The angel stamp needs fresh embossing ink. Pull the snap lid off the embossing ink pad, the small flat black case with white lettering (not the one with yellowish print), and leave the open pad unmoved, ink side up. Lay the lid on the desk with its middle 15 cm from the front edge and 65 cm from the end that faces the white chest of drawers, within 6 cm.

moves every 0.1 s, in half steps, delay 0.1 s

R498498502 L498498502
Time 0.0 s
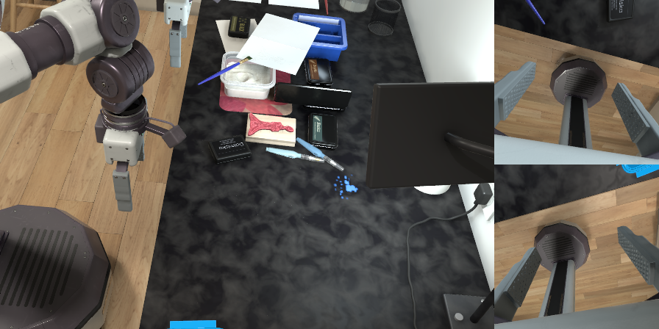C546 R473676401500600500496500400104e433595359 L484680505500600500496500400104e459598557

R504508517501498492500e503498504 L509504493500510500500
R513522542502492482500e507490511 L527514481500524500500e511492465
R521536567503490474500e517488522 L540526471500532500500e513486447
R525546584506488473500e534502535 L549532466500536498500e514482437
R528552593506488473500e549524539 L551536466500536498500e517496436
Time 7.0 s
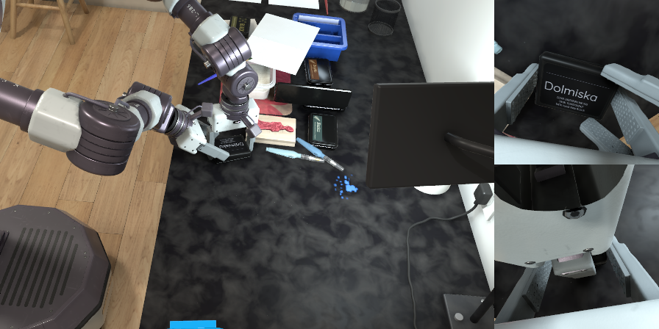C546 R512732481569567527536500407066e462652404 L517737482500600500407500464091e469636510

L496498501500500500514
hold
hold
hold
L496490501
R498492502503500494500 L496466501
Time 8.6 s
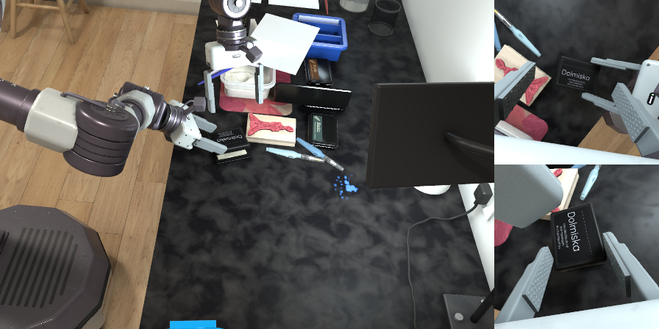C546 R511725481574561528536500407066e462650401 L518699483514593467407501464104e466616549

hold
L496498499
R497496479
R499494447
R502492422e487476434
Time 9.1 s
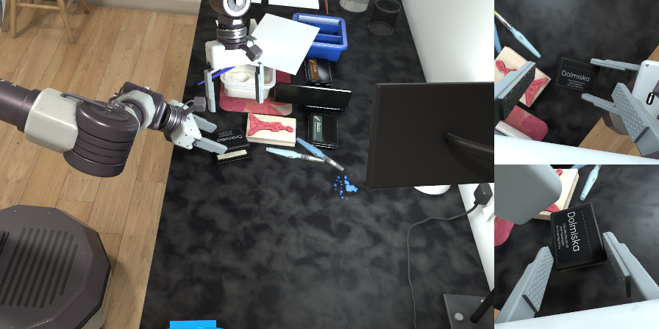C546 R511725478574562528536500407066e461649396 L518700483513593467407500464104e466616549

R502494409e483470429
R502498409e477478428
R502500409
R502502411e458506420
R502504409
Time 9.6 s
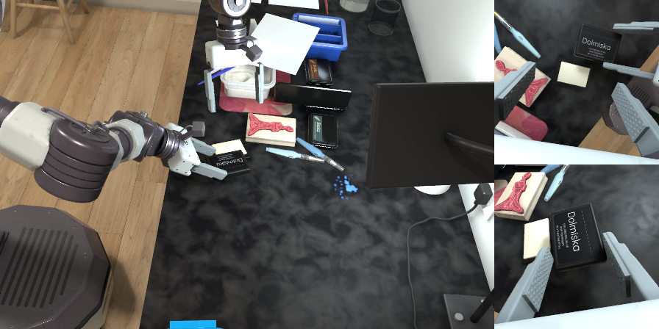C546 R512725456574562528536500407066e454644377 L518700483513593467407500464104e466616549

R502510409
R502514409e450514435
R503520418e449524443
R502526426e457520456
R499530443e475514476
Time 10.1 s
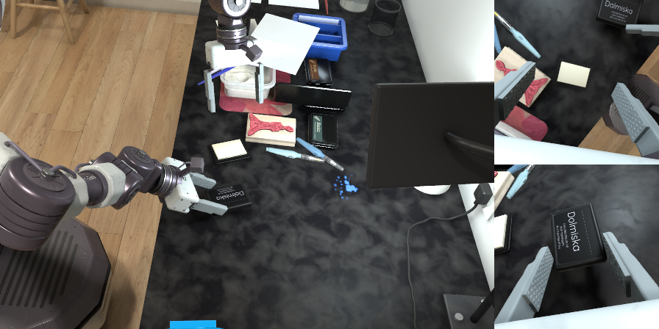C546 R512729433574562528536500407066e441648361 L518700483513593467407500464104e466616549

R498526467
R500520486
R499512496
R498506500
R498502502
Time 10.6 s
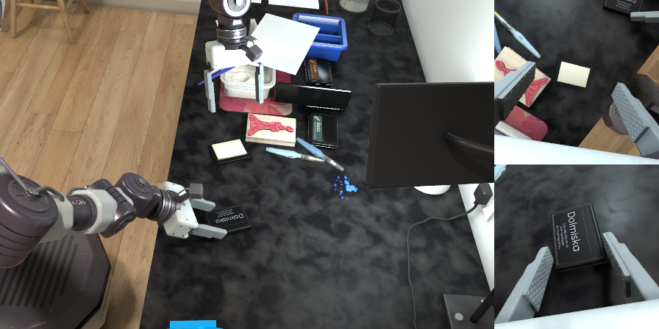C546 R513734427574562528536500407066e439650359 L518700483513593467407500464104e466616549

hold
hold
R498500502500500500514
hold
hold
hold
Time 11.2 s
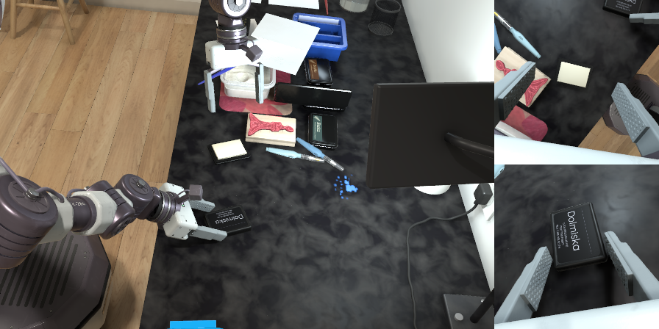C546 R513735427574561528536500407078e439650359 L518700483513593467407500464104e466616549

R498492502500500500524
R492476499
R484454496 L498498502
R473428490
R465414487e476444465
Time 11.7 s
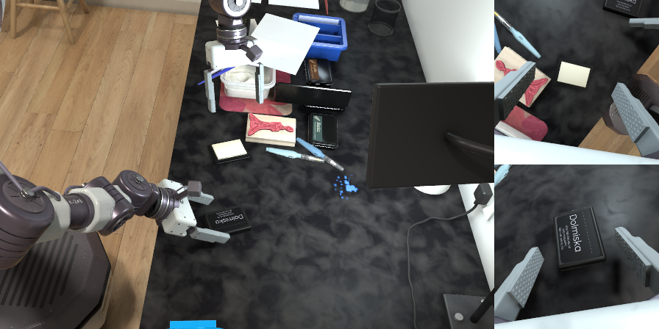C546 R511729426574562528536500407104e436646355 L518700483513593467407500464104e466616549

R469424488
R479448493
R488474498
hold
hold
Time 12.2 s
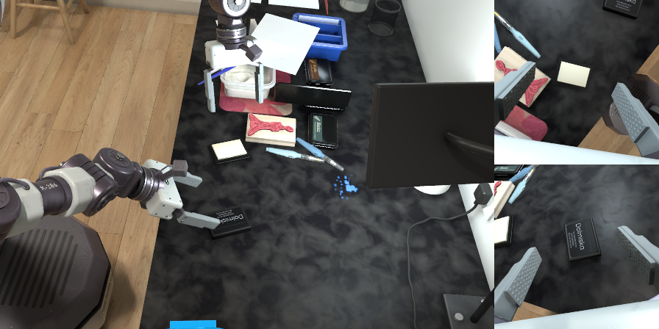C546 R505715424574562528536500407104e432638350 L518699483513593467407500464104e466616549

hold
hold
hold
hold
hold
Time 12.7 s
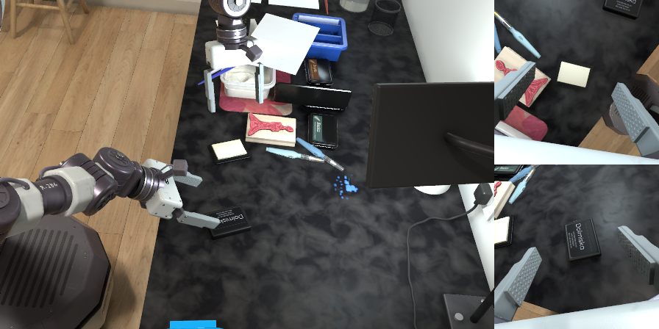C546 R505715424574562528536500407104e432638350 L518699483513593467407500464104e466616549

hold
hold
R498498500
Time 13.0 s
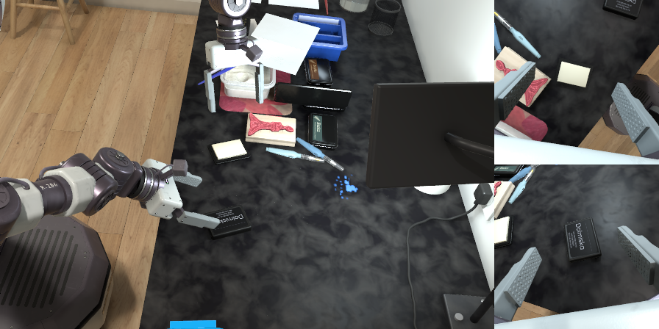C546 R505715424574562528536500407104e432638350 L518700483513593467407500464104e466616549

done
